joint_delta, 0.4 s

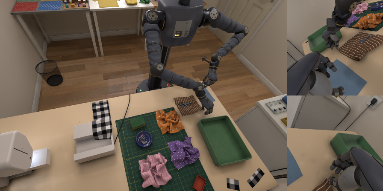R joints 61 9 -95 72 24 -40 59, 591 97 780, 14 9 -99, 83 54 17, 12, tips 14 34 124, 22 62 127, 4 59 125, -12 59 121, -28 62 110. L joints 42 71 -87 130 0 -37 83, 395 182 828, 11 -24 -96, -94 30 -18, 25, tips 15 -19 124, 15 -75 125, 6 -43 74, -10 -40 66, -22 -39 60. Torso joints 710. Base. Camera 954 -574 1677, -54 23 -81, 28 96 8

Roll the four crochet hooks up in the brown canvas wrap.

R507535515607470370588513t501494500i499504498m500506500r500508500l499507500 L502501500503504499498499t500500500m500500501r500500500l500500499 T498 B500500500
